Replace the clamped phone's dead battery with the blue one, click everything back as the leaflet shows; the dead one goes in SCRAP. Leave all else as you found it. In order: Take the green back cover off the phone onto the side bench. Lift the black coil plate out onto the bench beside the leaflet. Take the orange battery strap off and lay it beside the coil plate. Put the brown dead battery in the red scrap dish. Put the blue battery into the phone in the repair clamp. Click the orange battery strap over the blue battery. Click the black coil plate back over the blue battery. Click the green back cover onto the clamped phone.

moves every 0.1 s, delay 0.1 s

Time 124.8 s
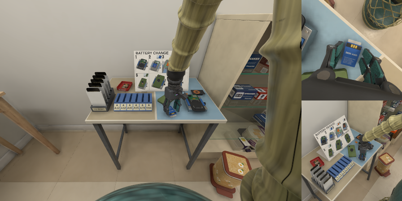C539 R532608364503600494407501463058e527459289

hold
hold
R500500500500500500478
hold
hold
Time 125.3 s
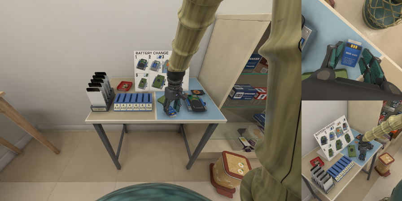C539 R532608364503600494407501463045e527459289

hold
R499496500
R499489500
R501484500500494500500
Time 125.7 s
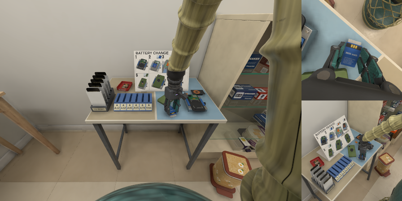C539 R532606364503600494407501463045e527459287

R504483501500483500500
R509485503500472500500e532491495
R516487505500463500500
R523491508500457500500
